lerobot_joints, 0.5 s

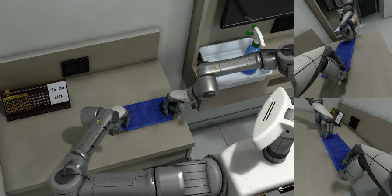R joints 78 32 -88 92 -115 35 -129, 546 108 20, -18 21 -96, 76 65 0, 6, tips 16 35 134, 17 67 135, 7 47 80, -11 44 72. L joints 28 76 -43 114 98 -41 -25, 542 316 18, -5 -18 -98, -56 82 -12, 2, tips 16 -36 134, 17 -62 136, 7 -47 80, -11 -44 72. Torso joints 660. Camera -442 616 1613, 55 -22 -80, -31 -95 5
{"right_j1.pos": 77.6, "right_j2.pos": 32.4, "right_j3.pos": -88.0, "right_j4.pos": 91.7, "right_j5.pos": -115.3, "right_j6.pos": 34.6, "right_j7.pos": -128.6, "right_grip.pos": 5, "right_thumb_x.pos": 16.0, "right_thumb_y.pos": 35.4, "right_thumb_z.pos": 134.3, "right_index_x.pos": 16.6, "right_index_y.pos": 67.2, "right_index_z.pos": 135.4, "right_middle_x.pos": 6.6, "right_middle_y.pos": 47.3, "right_middle_z.pos": 80.1, "right_ring_x.pos": -10.7, "right_ring_y.pos": 43.6, "right_ring_z.pos": 71.5, "left_j1.pos": 28.2, "left_j2.pos": 75.9, "left_j3.pos": -43.3, "left_j4.pos": 114.2, "left_j5.pos": 98.4, "left_j6.pos": -40.6, "left_j7.pos": -25.2, "left_grip.pos": 2, "left_thumb_x.pos": 16.2, "left_thumb_y.pos": -36.2, "left_thumb_z.pos": 134.0, "left_index_x.pos": 17.3, "left_index_y.pos": -61.7, "left_index_z.pos": 136.0, "left_middle_x.pos": 6.5, "left_middle_y.pos": -46.8, "left_middle_z.pos": 80.3, "left_ring_x.pos": -10.8, "left_ring_y.pos": -43.5, "left_ring_z.pos": 71.6, "t1.pos": 659.7}

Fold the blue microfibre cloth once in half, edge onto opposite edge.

{"right_j1.pos": 77.6, "right_j2.pos": 32.4, "right_j3.pos": -87.9, "right_j4.pos": 91.7, "right_j5.pos": -115.3, "right_j6.pos": 34.6, "right_j7.pos": -128.6, "right_grip.pos": 0, "right_thumb_x.pos": 16.6, "right_thumb_y.pos": 43.0, "right_thumb_z.pos": 134.3, "right_index_x.pos": 17.4, "right_index_y.pos": 57.7, "right_index_z.pos": 135.6, "right_middle_x.pos": 6.2, "right_middle_y.pos": 47.5, "right_middle_z.pos": 79.8, "right_ring_x.pos": -10.8, "right_ring_y.pos": 43.0, "right_ring_z.pos": 71.7, "left_j1.pos": 28.8, "left_j2.pos": 75.4, "left_j3.pos": -43.6, "left_j4.pos": 114.4, "left_j5.pos": 97.5, "left_j6.pos": -40.7, "left_j7.pos": -24.1, "left_grip.pos": 0, "left_thumb_x.pos": 17.6, "left_thumb_y.pos": -42.5, "left_thumb_z.pos": 134.2, "left_index_x.pos": 18.3, "left_index_y.pos": -53.7, "left_index_z.pos": 135.1, "left_middle_x.pos": 6.5, "left_middle_y.pos": -46.8, "left_middle_z.pos": 80.3, "left_ring_x.pos": -10.9, "left_ring_y.pos": -43.5, "left_ring_z.pos": 71.6, "t1.pos": 659.7}
